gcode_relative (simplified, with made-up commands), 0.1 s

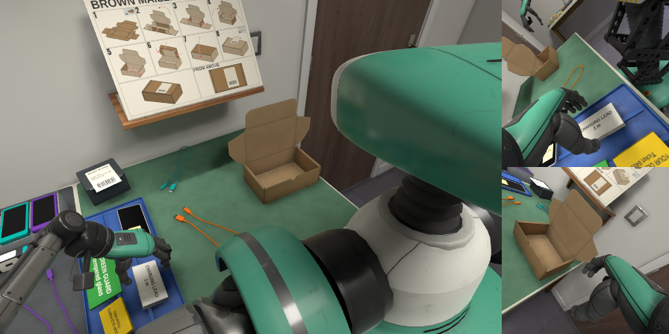R 465 -312 1024, 15 9 -98, 84 52 17, 66, tips 15 6 124, 24 87 126, 7 87 126, -10 40 66, -21 39 60. L 340 363 910, 0 5 -100, -9 99 5, 68, tips 15 -6 124, 21 -88 125, 4 -88 125, -12 -89 122, -28 -91 109. Base. Camera -72 279 1502, 70 -32 -64, -43 -90 -2

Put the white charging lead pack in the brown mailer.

T1 G91 G1 X0.0 Y0.0 Z0.0 A0.0 B0.0 C0.0 S66.1
T2 G91 G1 X0.3 Y1.3 Z-5.4 A-0.2 B0.4 C0.5 S69.3
